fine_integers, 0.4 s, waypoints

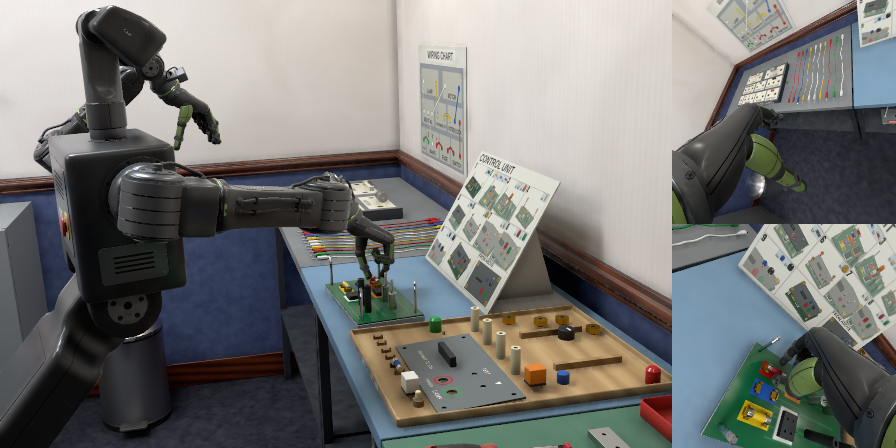R 574 110 47, -2 -3 -100, 98 -19 -1, 8, tips 15 31 125, 15 63 125, 7 44 72, -10 41 64, -21 39 59. L 300 501 321, -1 0 -100, -94 -35 1, 96, tips 15 12 123, 21 -106 124, 4 -106 125, -13 -107 122, -28 -104 102. Base. Camera -176 -1339 579, 40 88 -25, 90 -42 -5
57382,11000,4664,24065,19956,-512,765,1518,3065,12472,1522,6290,12537,671,4371,7229,-979,4130,6445,-2147,3896,5909,30011,50093,32098,25723,-17936,-42,9600,1506,1199,12309,2109,-10565,12424,399,-10619,12530,-1252,-10690,12154,-2813,-10437,10222,0,0,0

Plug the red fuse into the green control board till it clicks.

57309,11084,5008,24036,19991,-535,244,1521,3684,12467,1623,5788,12537,653,4370,7467,-976,4110,6538,-2078,3955,5914,29985,50140,32083,25729,-17940,-30,9600,1506,1199,12309,2109,-10565,12424,399,-10618,12530,-1252,-10690,12154,-2813,-10437,10222,-21,-19,7
